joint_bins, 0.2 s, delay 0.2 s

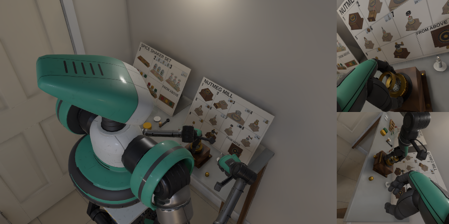R joints -17 30 12 129 64 -77 -63, 352 -229 1034, 30 -1 -96, 32 94 9, 27, tips 15 26 124, 24 68 126, 6 68 125, -10 40 66, -21 39 60. L joints 24 9 -57 99 -12 -98 79, 419 -2 958, 1 -1 -100, -90 -43 -1, 52, tips 15 -12 124, 24 -81 126, 5 -79 125, -11 -42 56, -22 -42 51. Torso joints 436. Base. Camera -301 -533 2051, 51 51 -70, 70 -71 -1

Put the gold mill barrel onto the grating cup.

129 128 128 128 128 128 128 72 128 128 128 128 128 128 128 128 128 128 128 128 128 128 128 139 153 127 131 184 176 56 101 128 128 128 128 128 128 128 128 128 128 128 128 128 128 128 128 128 128 128
